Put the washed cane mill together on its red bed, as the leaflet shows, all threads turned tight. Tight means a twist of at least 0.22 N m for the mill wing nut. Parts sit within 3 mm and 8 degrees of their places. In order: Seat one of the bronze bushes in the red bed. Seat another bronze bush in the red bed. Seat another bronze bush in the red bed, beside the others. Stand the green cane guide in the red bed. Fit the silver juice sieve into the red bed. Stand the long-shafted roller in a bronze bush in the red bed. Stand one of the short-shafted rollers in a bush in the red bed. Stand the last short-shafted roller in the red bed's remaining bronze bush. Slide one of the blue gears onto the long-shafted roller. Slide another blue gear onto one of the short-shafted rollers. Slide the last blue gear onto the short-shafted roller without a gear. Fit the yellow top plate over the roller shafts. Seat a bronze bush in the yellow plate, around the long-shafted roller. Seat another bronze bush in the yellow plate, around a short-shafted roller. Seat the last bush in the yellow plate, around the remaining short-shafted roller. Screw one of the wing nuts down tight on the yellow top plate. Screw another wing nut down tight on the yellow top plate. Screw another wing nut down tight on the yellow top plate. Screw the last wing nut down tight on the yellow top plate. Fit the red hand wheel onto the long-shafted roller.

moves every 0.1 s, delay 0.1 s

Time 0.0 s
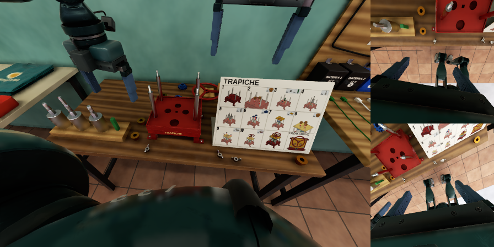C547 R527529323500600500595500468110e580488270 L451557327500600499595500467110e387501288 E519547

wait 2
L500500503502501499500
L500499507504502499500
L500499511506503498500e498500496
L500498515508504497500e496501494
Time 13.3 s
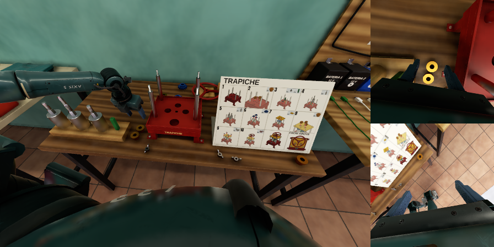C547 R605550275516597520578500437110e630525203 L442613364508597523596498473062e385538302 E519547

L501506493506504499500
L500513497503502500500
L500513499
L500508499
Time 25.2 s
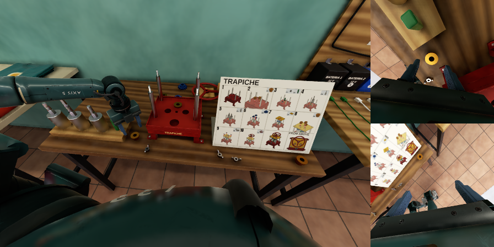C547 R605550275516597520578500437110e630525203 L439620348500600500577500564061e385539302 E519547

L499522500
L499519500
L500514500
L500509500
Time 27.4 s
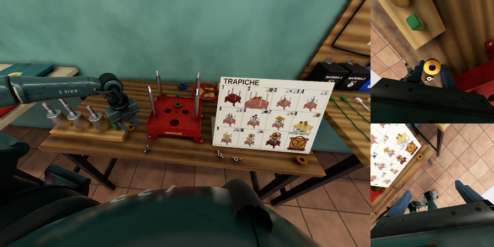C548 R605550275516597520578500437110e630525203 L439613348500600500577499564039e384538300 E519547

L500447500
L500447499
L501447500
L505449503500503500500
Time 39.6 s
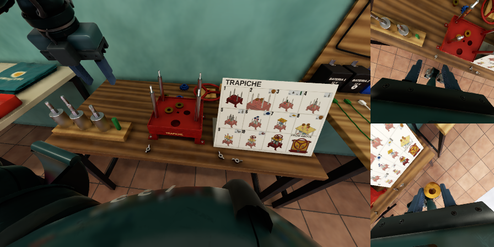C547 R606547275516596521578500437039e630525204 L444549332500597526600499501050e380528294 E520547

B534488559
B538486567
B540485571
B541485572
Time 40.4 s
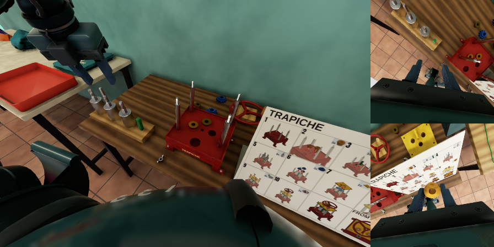C548 R606547275516597520578500437039e630525204 L444549332500597526600500501050e380528293 E519547

B517493531
B509497516
hold
hold
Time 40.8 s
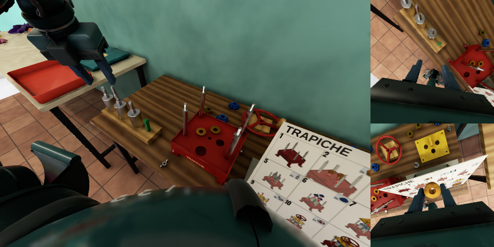C548 R605547275516597520577500437039e630525203 L444549332500597526600500501050e380528293 E519547

hold
hold
hold
hold
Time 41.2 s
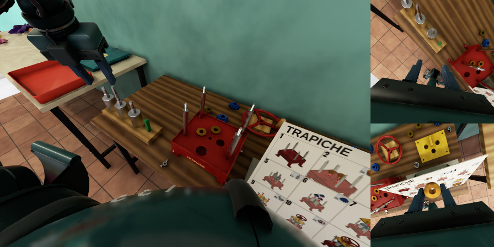C548 R606547275516597520578500437039e630525204 L444549332500597526600500501050e380528293 E519547

R493501504
R485503510499500501500
R476504516498499501500
R469505521497499502500
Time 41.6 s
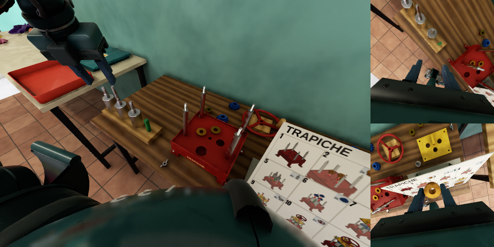C547 R601548278516597519578500437039e630523206 L444549332500597526600500501050e380528293 E519547

R462507525497499502500
R459508528497499503500e490472542
R457508528497498503500e486472544
R457508528497498503500e482475545
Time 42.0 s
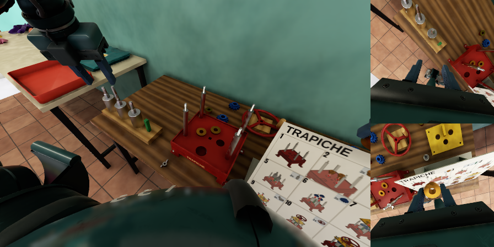C548 R585552289512598514579499438039e627512222 L444549332500597526600500501050e380528293 E519547

R457508529497499503500e479480547
R458508529497499503500e477485547
R458508529497498503500e474488546
R458508528497498503500e472491544
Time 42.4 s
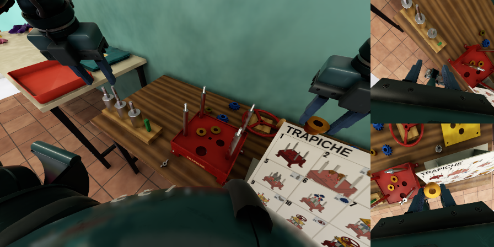C548 R566555301508599509580499440039e619503242 L444549332500597526600500501050e380528293 E519547

R457508529497499503500e470495543
R458508529498499503500e467498541
R458512529498498502500
R461517527498498502500
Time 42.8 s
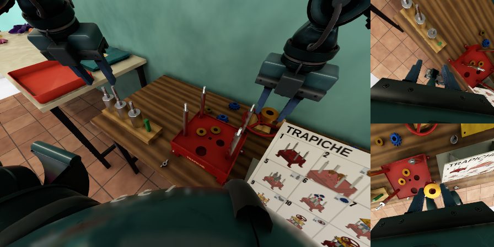C548 R547559313504600504582499442039e605500261 L444549332500597526600500501050e380528293 E519547

R466526524498499503500
R472534520498499502500
R480539514499499501500e482518522
R488541509500500501500e489517515
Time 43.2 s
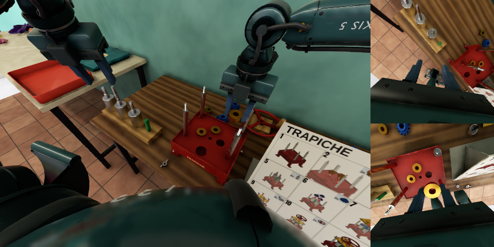C548 R533572322501600500583499444039e593505276 L444549332500597526600500501050e380528293 E519547

R495535505500500501500e495515510
R499526502
R500515500
R501508500
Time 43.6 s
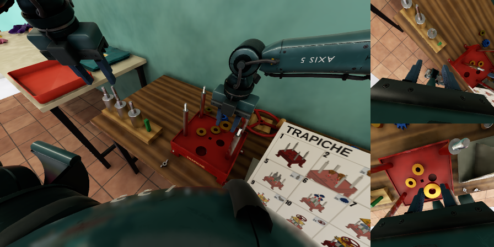C548 R531586324500600500583500444039e590512281 L444549332500597526600500501050e380528293 E519547

R501503500
R500502500
hold
hold
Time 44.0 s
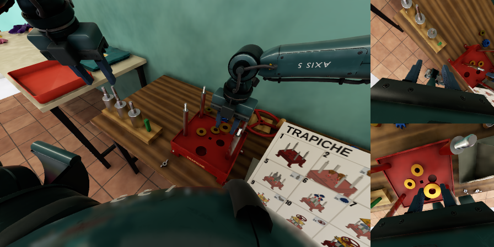C548 R531587324500600500583500444039e590513281 L444549332500597526600500501050e380528293 E519547

hold
R500505499499500500500
R500511499
R500519499
R500522500
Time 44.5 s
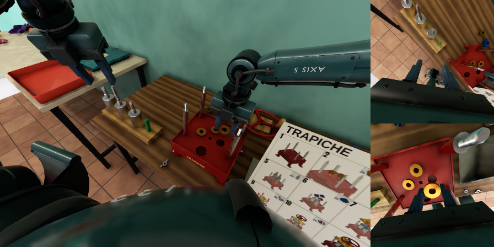C548 R531591324500600499583500444039e590515282 L444549332500597526600500501050e380528293 E519547

R500521500
R500517500
R500511500
R500506500
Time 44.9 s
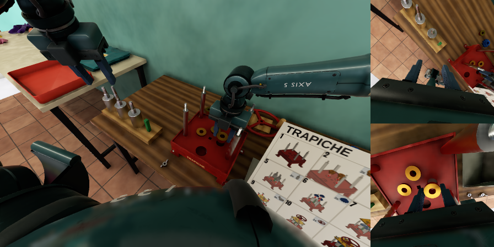C548 R531599324500600499583500444039e589519283 L444549332500597526600500501050e380528293 E519547

hold
hold
R500500500
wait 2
R500505500
R501509500
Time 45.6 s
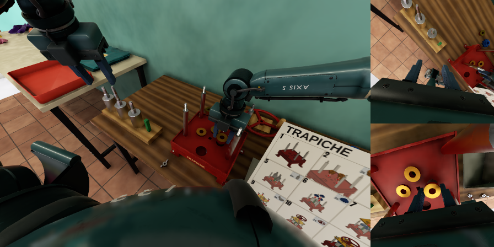C548 R531600324500600499583500444039e589520284 L444549332500597526600500501050e380528293 E519547

R501509500
R500507500
hold
hold
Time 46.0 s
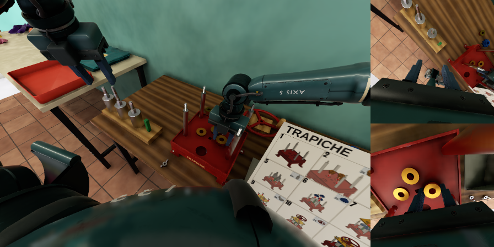C548 R531604324500600499583500444039e589522284 L444549332500597526600500501050e380528293 E519547

hold
R500503500
R500506500
R500508500
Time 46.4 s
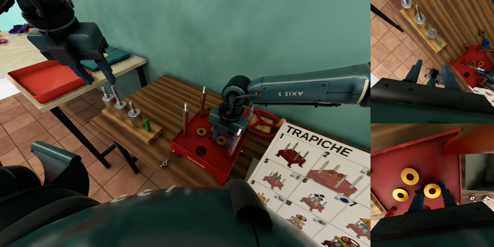C547 R531605324500600499583500444039e589523285 L444549332500597526600500501050e380528293 E519547

R500507500500500500511
hold
hold
hold
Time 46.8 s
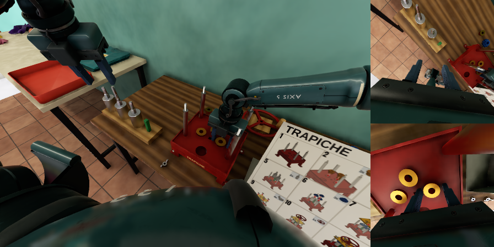C547 R531607324500600500583500444050e589524285 L444549332500597526600500501050e380528294 E519547

hold
hold
R499494500 L502507504499496499490
R500484500e500488497 L504516508497491498500
R504470497 L506526512496486496500
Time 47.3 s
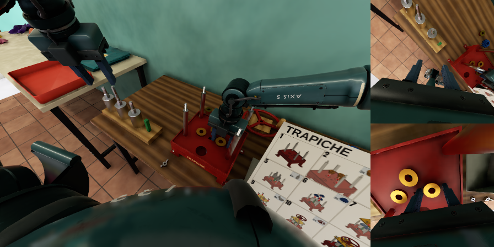C547 R531606324500600499583500444050e589523285 L444550332500597526600499504045e380528294 E519547

R510462493500500499500 L508533516495481495500
R520460487501501499500 L510540519493477495500
R529464481502501498500 L511544521493475496500
R536470476503501498500 L511545522493474496500
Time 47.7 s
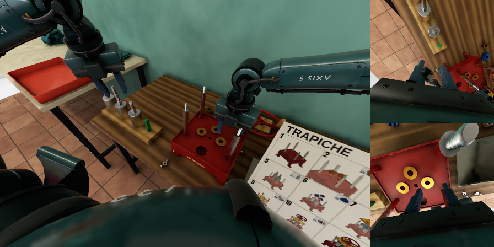C547 R536591321501600500582500443050e594514279 L447564339500599517595494531040e382530297 E520547

R539475473503502497500e532482463 L512544522493474496500
R541478473503502497500e532485459 L512544521494474497500
R541478473503501497500e531490457 L511542520494475498500
R541478472502501498500e530495454 L509537518495479499500
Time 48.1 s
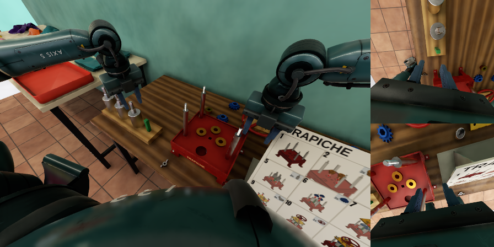C548 R552579310505600506581500442050e608507263 L452584348500600507576496565040e388532305 E519547

R541478472502502498500e527498452 L507531514496484499500
R541478472503502497500 L504526508498490499500
R541478472503501497500 L502522504499495500500
R541478472503501497500 L501515501e502501502
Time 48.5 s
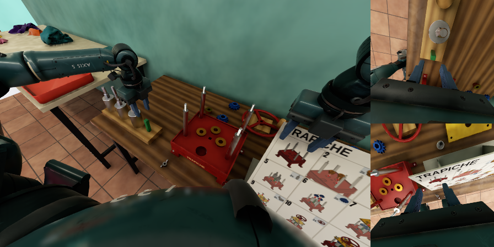C548 R570570298508599511580500440050e620506242 L455598353500600500557500582040e393534311 E519547

R541478473503501497500 L500508500e500499500
R541478473503502497500 L500503500e500500500
R541478473502502497500 L500502500
R538480475502501498500
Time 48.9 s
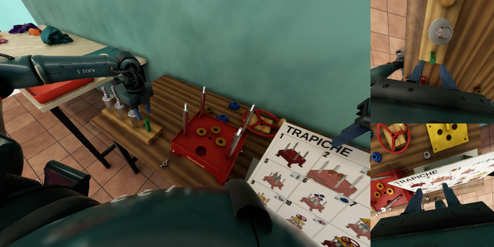C547 R587560287512598516579500438050e628513220 L455603354500600500556500583040e394535312 E519547

R533483478502501498500
R526487483502501498500
R519490489
R513493493
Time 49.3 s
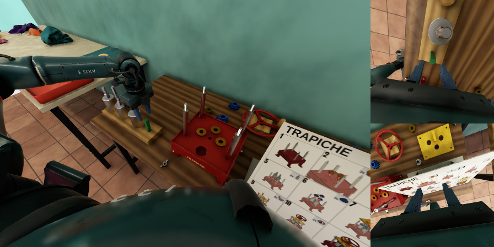C547 R601553277515597520578501437050e630524205 L455603354500600500556500583040e394535312 E519547

R508496496500501499500
R504498498
R501499499500500499500
R500500500
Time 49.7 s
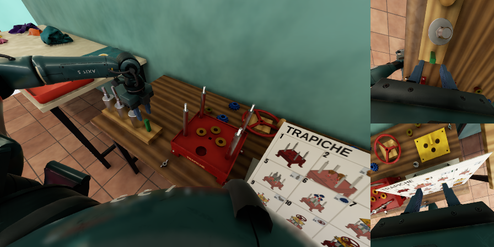C547 R605550275516597520577500436050e630526203 L455603354500600500556500583040e394535312 E519547

hold
L500501501
L500507501
L499514501
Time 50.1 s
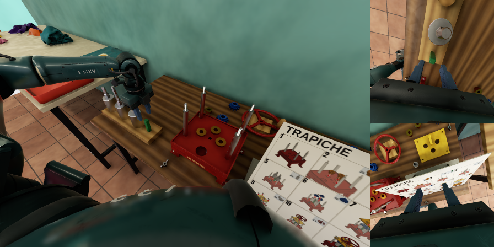C547 R605550275517597520577500437050e630526203 L455603354500600500556500583040e394535312 E519547

L499520501
L499522501
L500520500500500499500
L500515500
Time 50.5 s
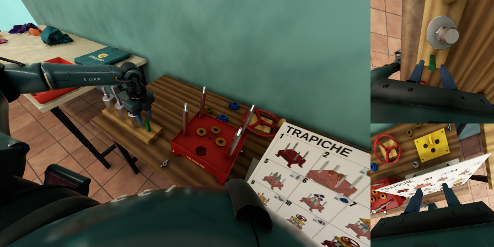C548 R605550275517597520577500437050e630526203 L455612354500600500556500583040e395537313 E519547

L500510500
L500507500
hold
hold
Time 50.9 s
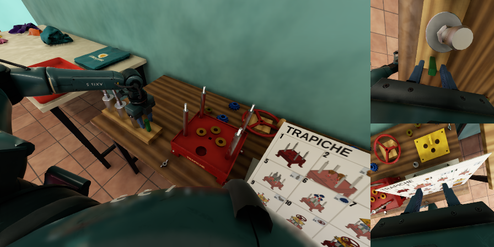C548 R605550275517597520577500437050e630526203 L455616354500600500556500583040e395539313 E519547

L500500500500500500460
hold
hold
hold
